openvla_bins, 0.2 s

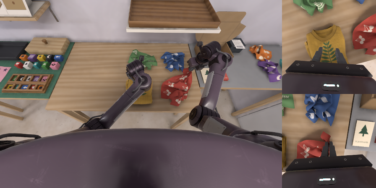R 338 -166 731, 0 22 97, 99 -16 3, 3. L -2 -80 691, 11 16 98, 93 32 -16, 44. Base. Head 0 62. Camera 1509, 0 -47 -88

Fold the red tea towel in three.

128 128 128 128 128 128 0 154 132 126 127 137 146 101 128 128 128 128 128
